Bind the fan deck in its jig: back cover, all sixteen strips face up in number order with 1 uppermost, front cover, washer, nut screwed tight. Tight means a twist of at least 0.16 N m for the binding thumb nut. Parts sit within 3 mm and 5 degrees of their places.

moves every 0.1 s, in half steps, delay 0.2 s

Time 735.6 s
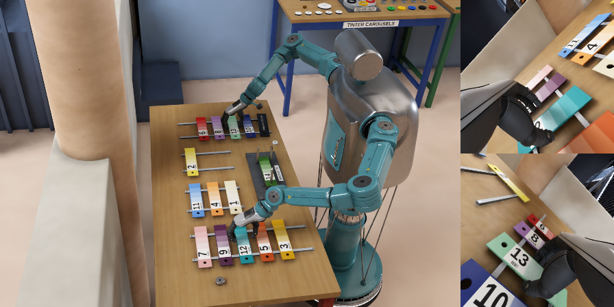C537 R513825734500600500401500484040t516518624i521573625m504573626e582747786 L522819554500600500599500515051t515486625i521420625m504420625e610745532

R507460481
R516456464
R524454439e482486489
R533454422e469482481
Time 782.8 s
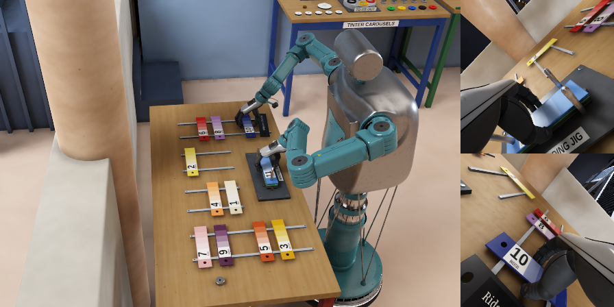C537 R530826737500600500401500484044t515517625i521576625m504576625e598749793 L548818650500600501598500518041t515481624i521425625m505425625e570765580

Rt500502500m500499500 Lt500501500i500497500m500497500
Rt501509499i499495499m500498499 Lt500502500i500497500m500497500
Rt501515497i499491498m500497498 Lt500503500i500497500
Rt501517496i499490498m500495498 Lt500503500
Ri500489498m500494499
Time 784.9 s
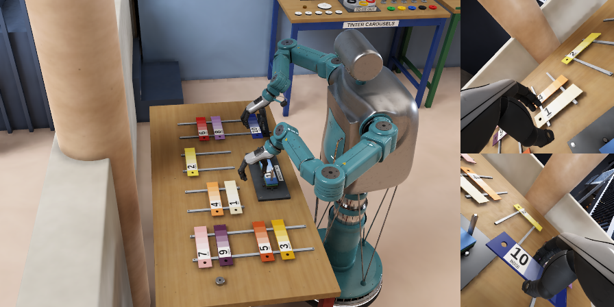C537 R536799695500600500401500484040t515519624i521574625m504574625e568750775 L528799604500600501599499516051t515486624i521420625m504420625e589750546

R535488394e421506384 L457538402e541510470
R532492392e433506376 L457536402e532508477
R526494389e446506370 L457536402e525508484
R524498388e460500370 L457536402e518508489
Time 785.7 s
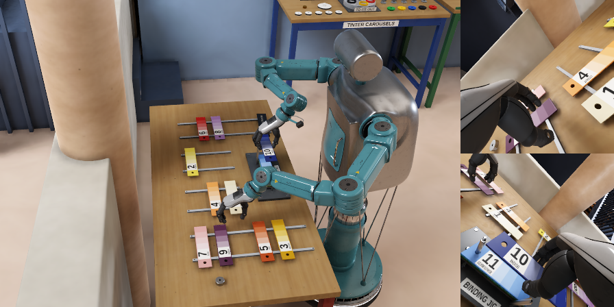C537 R548798652500600501401500484040t515519624i521574625m504574625e545748725 L509815562500600501599500516051t515486624i521420625m504420625e600753538

R502510488498500500500 L473522441
L483512465
L492504485
hold
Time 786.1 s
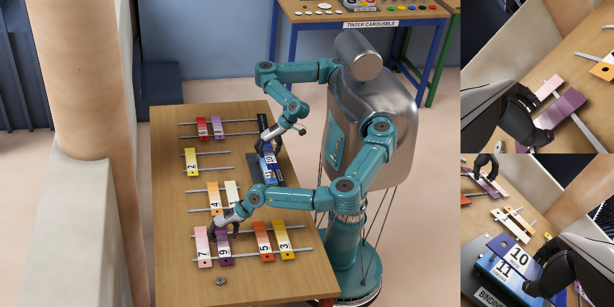C537 R548799649500600500401500485040t515519624i521574625m504574625e545749721 L504819552500600501599500515051t515486624i521420625m504420625e598755540

hold
L500500502498500500500
hold
hold
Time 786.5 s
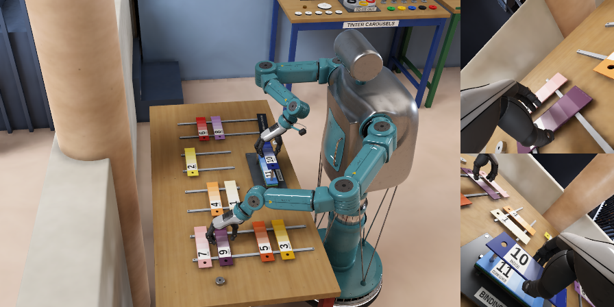C537 R548799649500600500401500485040t515519624i521574625m504574625e545749721 L504819551500600500599500516051t515486624i521420625m504420625e598755540

R500508502
R500514502502498500500
R500518502
R500518500
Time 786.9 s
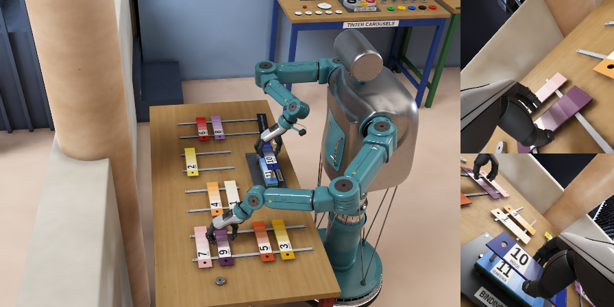C537 R548801649500600501401500484040t515519624i521574625m504574625e545750721 L504819551500600500599500515051t515486624i521420625m504420625e598755540

R500518500
R500514500
R500508500
hold
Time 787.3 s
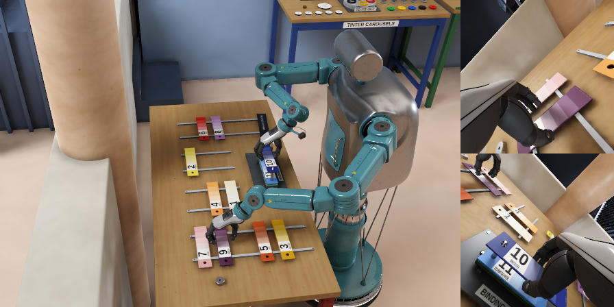C537 R548804649500600501401500484040t515519624i521574625m504574625e545752721 L504819551500600500599500515051t515486624i521420625m504420625e598755540

hold
hold
R500516500 L502514502
R500532500 L501528504
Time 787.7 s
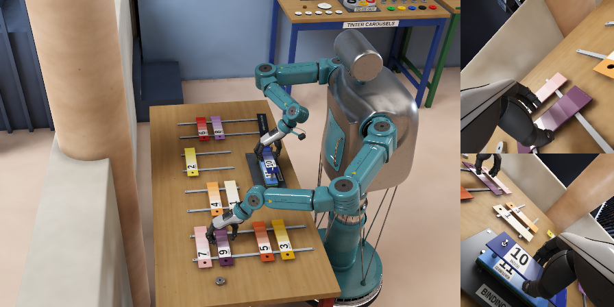C537 R548805649500600501401500484040t515519624i521574625m504574625e545752721 L504819551500600500599500515051t515486624i521420625m504420625e598755540

R500546500 L499532504
R500550500 L500528500
R500542500e504518499
R502530500e502510498 L500506500
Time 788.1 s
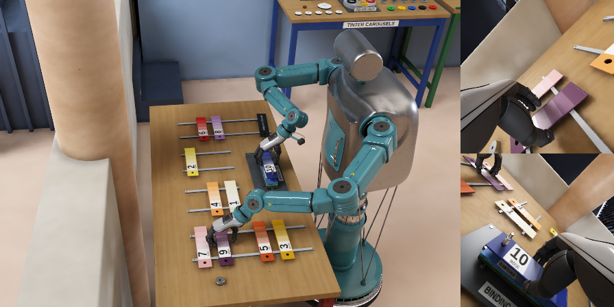C537 R548815649500600501401500484040t515519624i521574625m504575625e546757721 L504825552500600500599500516051t515486624i521420625m504420625e597758541

R500514500
hold
hold
R500502500
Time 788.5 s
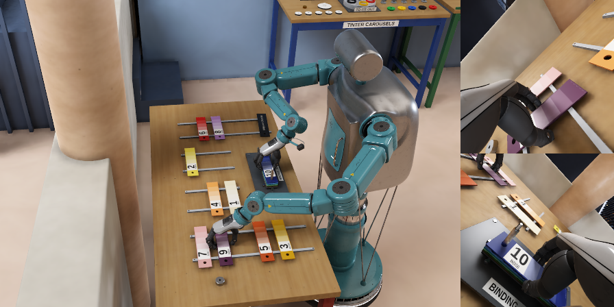C537 R548817649500600501401500484040t515519624i521574625m504574625e546759721 L504825552500600500599500515051t515486624i521420625m504420625e597758541

Rt500512498i500492499m500495499 Lt500497500i500503500m500503500
Rt500504500i500497500m500498500 Lt500495500i500505500m500505500
Rt500499500i500501500m500501500 Lt500495500i500505500
Rt500499500i500501500 Lt500496500i500505500m500505500
Rt500499500i500502500m500502500 Lt500501500i499500500m500505500
Rt500498500i500502500m500503500 Lt500497500i500502500m500501500
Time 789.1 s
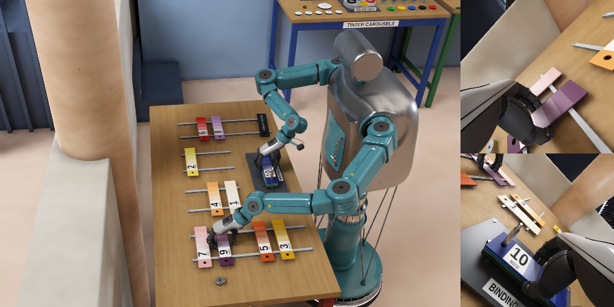C537 R548817649500600501401500484043t515517624i521575625m504576626e546759721 L504825552500600500599500515043t515482624i521425626m504425625e597758541

Rt500496500i500504500m500504500 Lt500489498i500506499m500501499
Ri500503500 Lt501483497i500510498m500502499
Rt501498500 Lt501484497m500504499
Lt501484497i499511498m500506499
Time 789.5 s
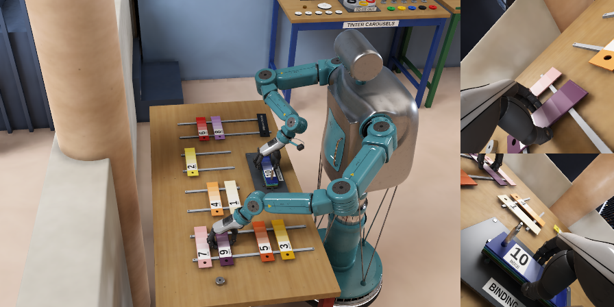C537 R548817649500600501401500484051t514514624i522579625m504580626e546759721 L504825552500600500599500515041t515481624i521426625m504425625e597758541

R500496500
R500484500
R497466504 L500498500
R492444511 L500484502
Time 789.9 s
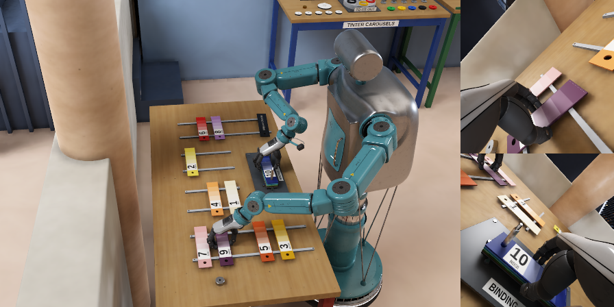C537 R548815649500600501401500484051t515514624i522579625m504580626e546758721 L504825552500600500599500515040t515481624i521426625m504425625e597758541

R484428522 L501470504
R470428546e499450557 L510462524
R457440566e505452584 L521460546
R446464584 L531462570
